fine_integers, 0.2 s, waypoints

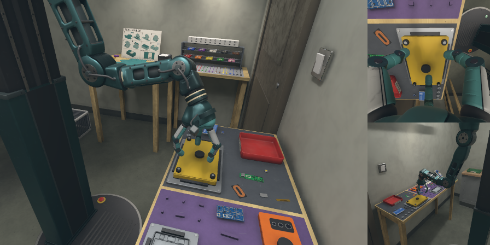R 512 -18 939, 0 0 -100, -90 43 0, 78, tips 0 -54 152, 38 22 151, -38 22 151. Base. Camera 598 -517 1305, -22 85 -48, 96 28 6
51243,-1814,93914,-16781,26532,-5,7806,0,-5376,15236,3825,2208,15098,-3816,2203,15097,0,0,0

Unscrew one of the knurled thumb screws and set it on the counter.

51264,-1835,93911,-16731,26557,42,4257,0,-3643,14260,2077,1176,13690,-2166,1270,13689,0,0,-1
